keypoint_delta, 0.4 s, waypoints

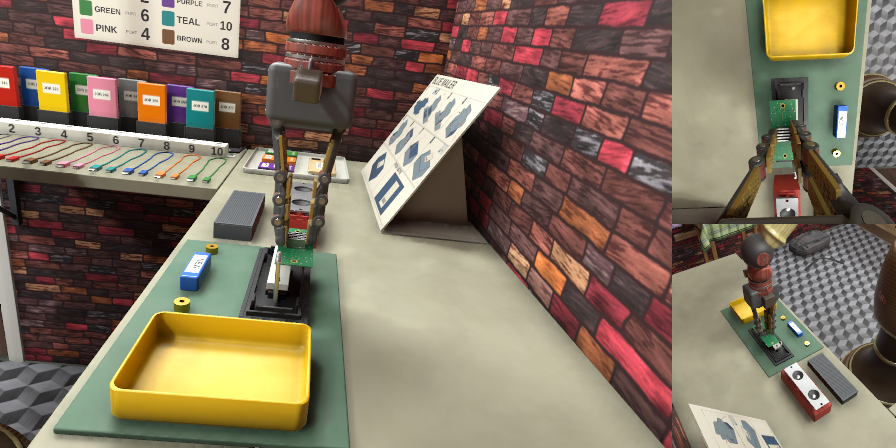R -21 196 509, 0 100 0, -100 0 -3, 21. Camera 286, 4 35 94, 99 -12 0

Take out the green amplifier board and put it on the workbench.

R574529502489501499512501500
